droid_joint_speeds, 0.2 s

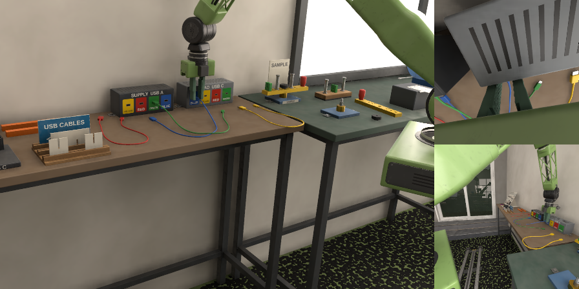R joints 3 45 102 0 33 24, 869 -43 34, 0 0 -100, -45 -89 0, 21. Torso joints 652. Base. Camera 24 1379 490, 44 -83 -35, -87 -49 5

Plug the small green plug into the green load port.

[0.01, -0.10, 0.03, 0.00, 0.07, 0.16, 0.80, 0.000, 0.000, 0.000, 0.00]
